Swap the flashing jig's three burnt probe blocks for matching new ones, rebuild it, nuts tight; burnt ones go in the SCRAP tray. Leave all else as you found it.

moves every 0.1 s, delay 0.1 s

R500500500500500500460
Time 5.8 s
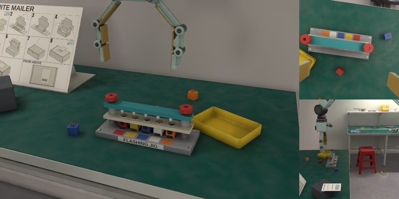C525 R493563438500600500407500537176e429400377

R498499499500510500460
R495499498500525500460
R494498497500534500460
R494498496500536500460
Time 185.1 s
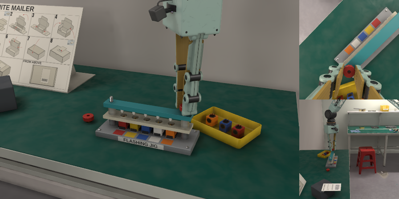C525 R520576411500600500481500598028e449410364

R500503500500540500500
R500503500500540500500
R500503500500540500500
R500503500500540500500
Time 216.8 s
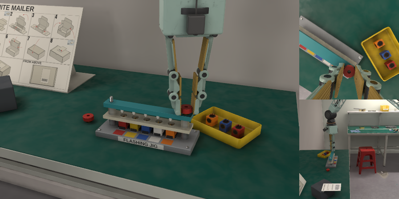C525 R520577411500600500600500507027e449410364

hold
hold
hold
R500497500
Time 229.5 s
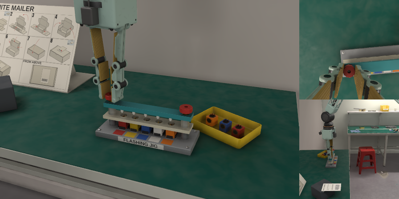C525 R476576429500600500582500443028e425398377

hold
R500501500500499500508
R500502500500495500500
R500502500500481500500
R500501500500466500500
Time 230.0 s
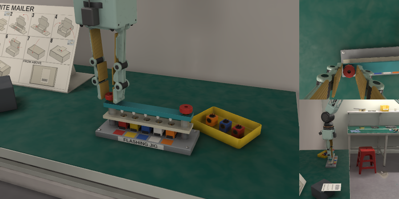C525 R476576429500600500586500449036e425398377

R500500500500460500500
R500500500500460500500
R500500500500461500500
R500499500500461500500
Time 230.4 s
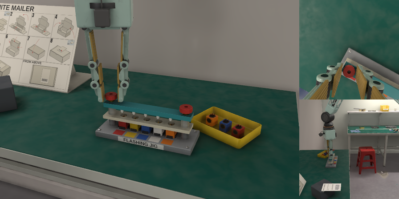C525 R476576429500600500600500506036e425398378

R500500500500460500500
R500500500500460500500
R500500500500461500500
R500500500500461500500
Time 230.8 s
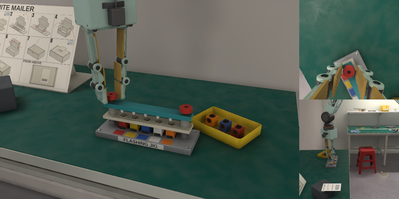C525 R476576429500600500578500562036e425398378

R500500500500461500500
R500500500500460500500
R500500500500461500500
R500500500500461500500
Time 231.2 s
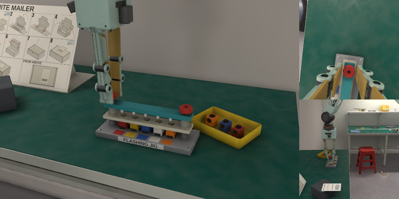C525 R476576429500600500529500596036e425398377

R500500500500460500500
R500500500500460500500
R500500500500461500500
R500500500500461500500
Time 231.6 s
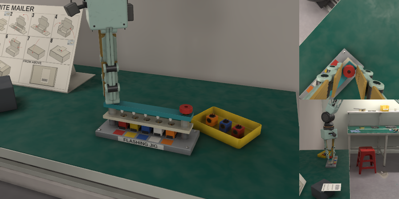C525 R476576429500600500469500595036e425398377

R500499500500460500500
R500499500500461500500
R500500500500461500500
R500500500499460500500
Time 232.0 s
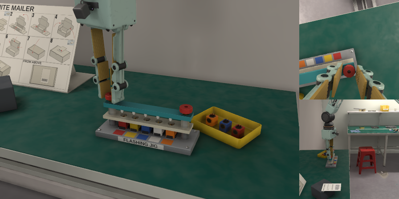C525 R476576429500600500421500561036e425398377

R500500500499460500500
R499500500500461500500
R500500500500461500500
R500500500500461500500
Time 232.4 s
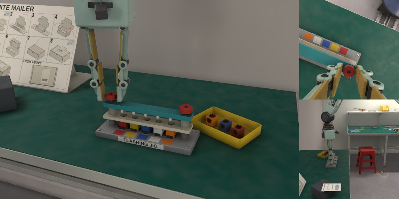C525 R476576429500600500400500505036e425398377

R500500500500461500500
R500500500500461500500
R500500500500460500500
R500500500500460500500
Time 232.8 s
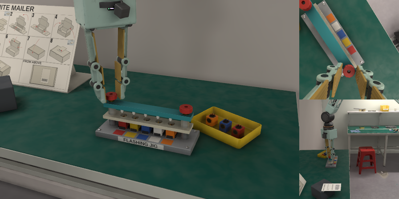C525 R476576429500600500415500447036e425398377

R500500500500461500500
R500500500500461500500
R500500500500460500500
R500500500500460500500
